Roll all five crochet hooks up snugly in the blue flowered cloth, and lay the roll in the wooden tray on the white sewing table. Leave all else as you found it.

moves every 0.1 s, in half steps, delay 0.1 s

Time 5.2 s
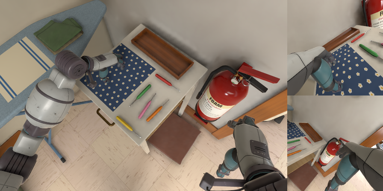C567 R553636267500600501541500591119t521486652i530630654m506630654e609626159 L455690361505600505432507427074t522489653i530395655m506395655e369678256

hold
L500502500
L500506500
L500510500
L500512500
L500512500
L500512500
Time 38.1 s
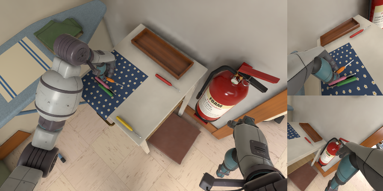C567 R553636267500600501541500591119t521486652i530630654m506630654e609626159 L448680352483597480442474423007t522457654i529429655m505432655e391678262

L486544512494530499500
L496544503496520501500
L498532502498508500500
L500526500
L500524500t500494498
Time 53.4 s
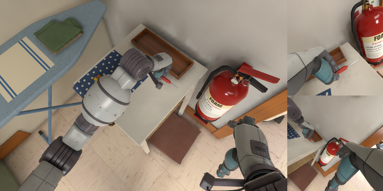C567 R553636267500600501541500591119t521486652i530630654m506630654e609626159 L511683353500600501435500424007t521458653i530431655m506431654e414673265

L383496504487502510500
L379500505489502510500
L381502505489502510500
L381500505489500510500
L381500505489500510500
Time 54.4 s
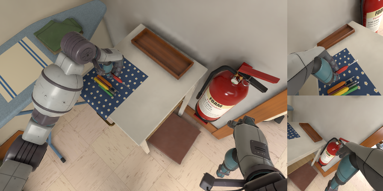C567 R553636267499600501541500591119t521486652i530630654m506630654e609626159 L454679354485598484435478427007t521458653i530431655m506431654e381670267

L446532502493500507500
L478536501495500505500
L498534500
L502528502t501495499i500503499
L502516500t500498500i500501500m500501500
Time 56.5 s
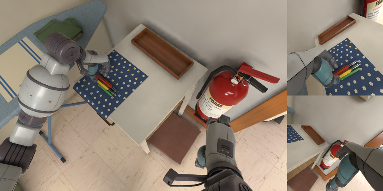C567 R537643272504600508543491590099t522499653i530617655m506618654e605631169 L440681353483597482435475428034t521469653i530415655m506415654e372670264

R387544530513502492500t500510500i500490500m500489500e468474589 L467490482516500484500
R389542530515502492500t500511500i500490500m500489500e469448595 L465498481520500481500
R389546528513504492500t500511500i500490500m500489500e462444602 L462506477520502481500
R387546528513504492500t500511500i500489500m500489500e449438612 L460508477520502481500
R387544530513504492500t500510500i500489500m500489500e436432618 L459506480521500479500
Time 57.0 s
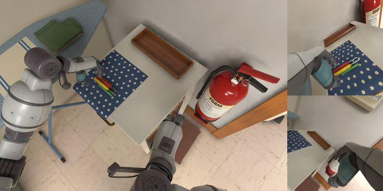C567 R509654279511597520545477586066t522514653i530601655m506601654e595626192 L432680349497600497433496426046t521475653i530409655m506408654e360677253

R387546530515502494500t500509500i500495500m500495500e422434618 L458510478521500479500
R389544530515502492500t500502500i500496500m500496500e408430618 L458508478519500479500
R389544528513502492500t500502500e389426619 L458508476520500481500
R389544530513504492500t500500499i500497500e375426615 L458506478520500481500
R389546528513504492500t500506499i500494499m500497499e359434607 L458510478522502481500
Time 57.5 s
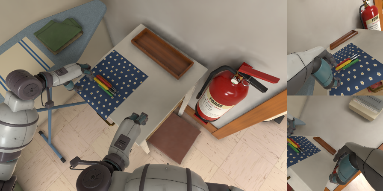C567 R481665287519593532545463581048t522523653i530592655m506592654e574609221 L423681344514598516434521428046t521475653i530409655m506408654e348686234

R387544530515504492500t500501500i500499500m500499500e344434599 L460508477521502479500
R389544532515504492500i500501500m500501500e340458583 L460510475519500479500
R392544539515504492500e361520560 L460510477519500479500
R396542547513502492500m500501500e390592534 L461508479520500481500
R403544556513502492500e409630515 L465510481518500483500
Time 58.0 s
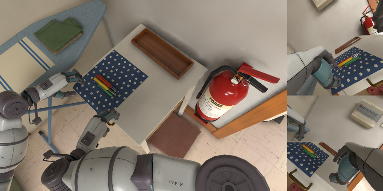C567 R454676296527586543545450574046t521525653i530591655m506592654e537599244 L413683339530590533440545434046t521475653i530409655m506408654e344694213

R412540563513502494500e409596511 L471508484518500485500
R431534554511502494500e417546512 L476508487514502488500
R451520541510502497500e435510511 L481506491511500490500
R475510522 L487502496505500493500
hold
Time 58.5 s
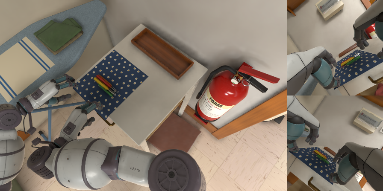C567 R437683308532581549544442568046t521525653i530591655m506592654e515617247 L407684336539581543445558440046t521475653i530409655m506408654e344698199

hold
hold
hold
R500518500504500497500e490498501 L500518498502500498500
R500536500507500495500e476498503 L500536500505500495500
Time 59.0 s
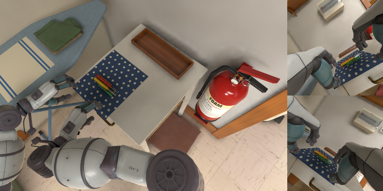C567 R436684309532581550544441568046t521525653i530591655m506592654e514617248 L407684336540581544445559441046t521475653i530409655m506408654e344699198

R500556500511500492500e460500506 L502558500511500490500
R500564502513500490500e452502505 L503562504512500488500
R509556509511500492500e462504503 L510558511511500490500
R516538516507500495500e482500501 L517538520507500495500
R523520521 L523520523
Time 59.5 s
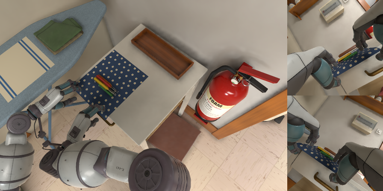C567 R437697310536573557540432562046t521525653i530591655m506592654e505618248 L408697337546573550450568446046t521475653i530409655m506408654e350703191

R523508523t500501500i500498500m500499500 L523506523t501497500i500502500m500502500
R519498518i500499500m500500501 L517498518m500501500
R512494512t500505500i500496500m500499500 L512494512t501493499i500504499m500501499
R505492503t500501500i500498500m500499500 L503492506t500497500i500503500m500502500
R500492498t500503500i500495500m500495500 L498490500t500496500i500505500m500504500
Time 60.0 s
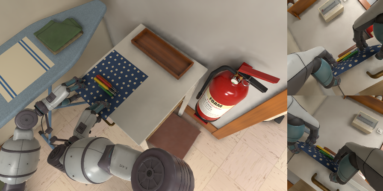C567 R441698314537573557539432562042t522527653i530588655m506591655e506617249 L413698342546573550450568446039t522470653i530412654m506410654e354704196

R495492495t500504500i500495500m500495500 L495492495
R495494495t500505500i500494500m500494500 L495494495t500497500i500505500m500505500
R497494494t500508500i500494500m500495500 L495494495t500497500i500505500m500504500
R497494494t500504500i500494500m500494500 L495494497t500495500i500505500m500505500
R497492494t500506500i500494500m500495500 L497494494t500497500i500505500m500507500
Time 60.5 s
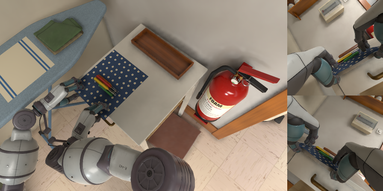C567 R441696313537573557539432562027t522534653i530580655m506583655e507616249 L412696341546573550450568446028t522467653i530420655m506416654e353704195

R495494495t500503500i500494500m500495500 L497494494t499497500i500505500m500504500
R495498493t499503500i500494500m500495500 L495496493t499497500i500505500m500505500
R495502493t499504500i500494500m500495500 L493500495t500496500i500505500m500504500
Ri500494500m500494500 Lt500496500i500505500m500504500
R500498500t500504500i500494500m500495500e506506499 L500500500t500496500i500506500m500505500
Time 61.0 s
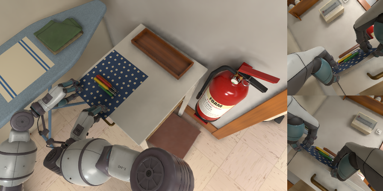C567 R440695312537573557539432562013t521540653i530571655m506575655e506615249 L410695340546573550450568446015t521461653i530427655m506424654e352703194

R505488505496500503500t500504500i500494500m500494500e520500499 L505488505496500503500t500496500i500506500m500505500
R512476512493500505500t500504500m500494499e534496497 L512476510493500505500t500496500i500506500m500505500
R516468516491500505500t500505500i500495499m500494500e540490496 L514468514493500507500t500496500i500506500m500505500
R514474514493500505500t500505500i500495499m500495500e536496495 L514474514493500505500t500496500i500506499m500505500
R509486509t500505500m500495500 L507484509t500496500m500505500
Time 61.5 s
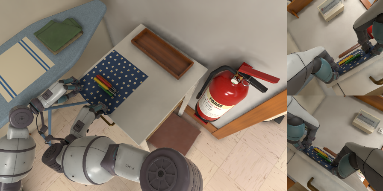C567 R442691314535577554541436565000t521545653i530563655m506566655e511615248 L412691342544577547448564444001t522455653i530436655m506432654e350702198

Rt500506500m500495500 L503492504498500502500t500495500m500505500
Rt500507500 Lt500494500m500505500
Rt501507498i500494498m500499499 Lt500494500m500504500
Rt502515495i499489496m500496498 L500500500
R500500500t503522492i499484494m500493497 Lt501490497i499508498m500503499
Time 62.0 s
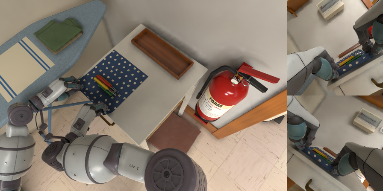C567 R442690315534578553542437565000t521548655i530564655m506561655e514614248 L413690342542578546447563443000t521452654i531436655m506438655e350701201

Rt503523492i499484494m501493497 Lt502483493i499513495m501505497
Rt503522492 Lt503477491i498517493m501507496
hold
hold
hold
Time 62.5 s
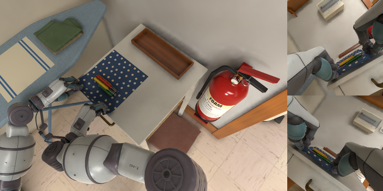C567 R442690315534577553542437565000t521549654i531562655m507561655e514614248 L413690342543578546447563443000t520452654i529438655m506440654e350701201

Lt504477492
hold
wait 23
R500498500498500500500 L500498500
R505488507494500503500e520502497 L505488505496500503500
R514476514491500507500e539506492 L512478514491500507500
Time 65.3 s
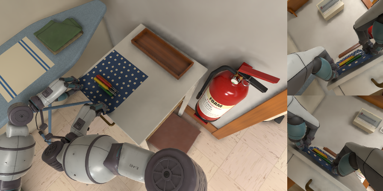C567 R442690315534578553542437566000t521549654i531562655m507561655e514614248 L413690342543578546447563443000t519452654i528437655m506440654e350701201

R524466525483500510500e557508488 L524466525486500514500
R531460532480500513500e563508485 L531460532482500519500
R536462537478500515500e564516481 L536458537480500519500
R536466539480500515500e560520479 L534464538480500517500
R529474534484500512500e546512483 L529474532486500514500
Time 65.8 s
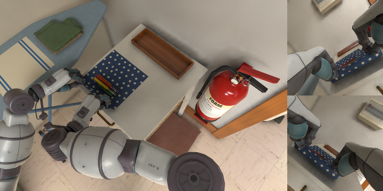C567 R448682320527587541547451573000t521549654i531562655m507561655e526616245 L418682348534587536441549436000t520451654i528437655m506440654e349695217

R521484523489498510500 L519484524490500512500
R510490511495498505500 L510492511
hold
hold
hold
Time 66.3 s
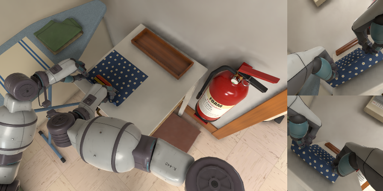C567 R452679325521592533549461578000t521549654i531563655m507561655e533618243 L423679353527592529438539432000t520451654i528437655m506440654e350690229

L500500502
hold
hold
hold
L500500502
hold
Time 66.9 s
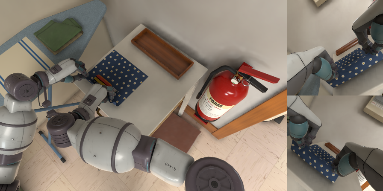C567 R452679325521592533549461578000t521549654i531563655m507561655e533617243 L422678353527592529438539433000t520451654i528437655m506440654e350690229

hold
hold
hold
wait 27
R512500514493500505500 L512500510493500507500
R524502527485500510500e514478500 L524500525486500512500
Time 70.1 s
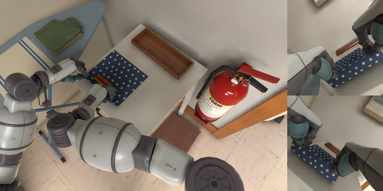C567 R452679325521592533549461578000t521549654i531563655m507561655e533617243 L423678353527592529438540433000t520451654i528437655m506440654e350690229

R541504545476500516500e524464499 L538504541479500521500
R548512552469500521500e527478494 L547514548473500526500
R548524552465500523500e523502491 L545524550472500528500
R541536545467500523500 L540534543471498526500
R529538534476500517500 L531536532479498521500
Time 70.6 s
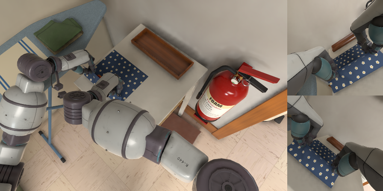C567 R460682334509599512553485583000t521550654i531563655m507561655e538614242 L431681362511599511433515428000t520451654i528437655m506439654e358680249

R522530525486500512500 L521528523488500512500
R514518516t502514495i498491497m500498498 L514514516495500505500t503485494i501510496m500501498
R512504512t501508498i498496498m499500499 L512504512500500500500t502491497i501505498m500499499
R510498511506500497500t501499500i499504500m499506500 L509500509506500497500t502500499i501493501m500493500
R510498511509500495500t501501500i500501499m500503500 L507502509509500493500t501499500i500498500m500496501
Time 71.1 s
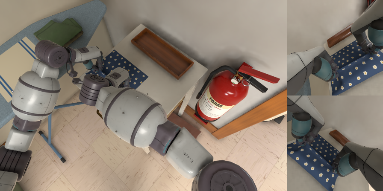C567 R465688340500600500554500584000t520550653i530564655m506562655e538617241 L436687367501600500432500426000t520451653i530436655m506438654e366675258

R510502513511500492500t502497500i500503499m500506500 L510502513511500490500t502503500i500495499m500493501
R515502518511500492500t502499500i500500499m500502500 L515502518511500490500t501502500i500498498m500497500
R517504520511500492500t501496500i499504499m500504500 L519502522511500490500t501505500i500495499m500495500
R519504522511500492500t500498500i500502500m500501500 L521502521509500493500t500502500i500498500m500499500
R521506521t500496500i500505501m500504500 L523504521505500495500t500504500i500496501m500496500
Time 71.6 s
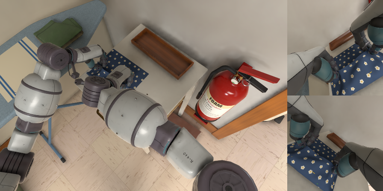C567 R468688344505599508554490584000t522548653i530568654m506568655e538616242 L439688371507599508433511427003t522453653i530430654m506430654e368677256

R521506523t500499500i500501501m500502500 L523506523i500498501m500498500
R522508525t500496500i500504500m500505500 L524508525t500505500i500495500m500494500
R522508525t500499500i500500499m500501500 L522508525t500502500i500499500m500498500
R522500525496500503500t500496500i500504500m500504500 L520500525498500502500t500504500i500496500m500496500
R524492525493500505500t500494500i500506500m500506500 L518494526495500507500t500506500i500494500m500494500
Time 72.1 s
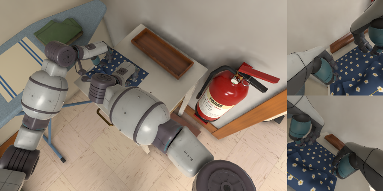C567 R474690350508599511553487584009t521544653i530572654m506573655e538616242 L445689377509599510433514427013t521459653i530425654m506425654e374676259

R529486530489500510500t500490500i500510500m500509500 L521486533489500510500t500510500i500491500m500491500
R533486534487500510500t500489500i500511500m500511500 L522484539488500512500t500511500i500489500m500489500
R530488530487500510500t500489500i500511500m500511500 L521486537490500512500t500511500i500489500m500489500
R521490523491500507500t500489500i500511500m500511500 L516490528491500509500t500510500i500490500m500490500
Rt500491500i500509500m500509500 Lt500507500
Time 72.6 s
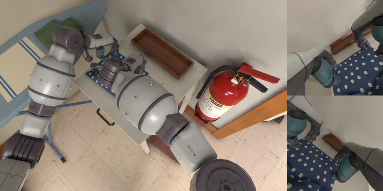C567 R480687357501600502554498584034t521531653i530586654m506586654e536615242 L450687385502600502432502427039t521471653i530413655m506412654e383666270

R503496504498500500500i500505500 L501494504
Rm500502500
hold
hold
hold
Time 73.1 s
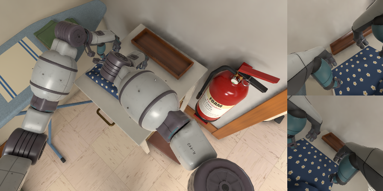C567 R481686358500600499554501584051t521522653i530594654m506594655e535614243 L450686387500600499432499427051t521478653i530406655m506406654e385664272

hold
R502500502 L500500498
hold
hold
hold
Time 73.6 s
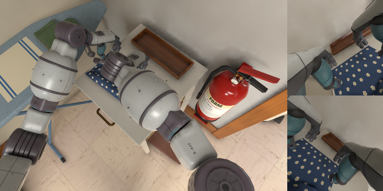C567 R482686359500600499554501584051t521522653i530594654m506594655e535614243 L450686386500600499432500427051t521478653i530406655m506406654e385664272

R496512499500496500500 L496514501500496500500
R494524499500492500500 L492526501500492500500
R494530499500492500500 L490532501
R496526501 L492526501500496500500
R496522499 L496522501
R498518498 L498520500
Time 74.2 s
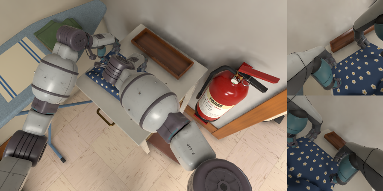C567 R481691359500600499550501587051t521522653i530594654m506594655e535617242 L449691387500600499435499424051t521478653i530406655m506406654e385666270

R500510500 L500512500
hold
hold
hold
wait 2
R498500500
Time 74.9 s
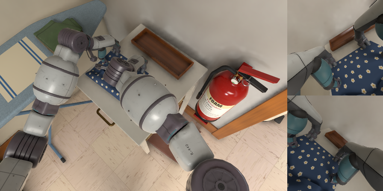C567 R480694358500600499550501587051t521522653i530594654m506594655e535618242 L449694387500600499435499424051t521478653i530406655m506406654e385667270

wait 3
R500502500 L500502500
R500504500 L500504500
R500506500 L500506500
R500506500 L500508500
R500508500 Li500499500
R500510500
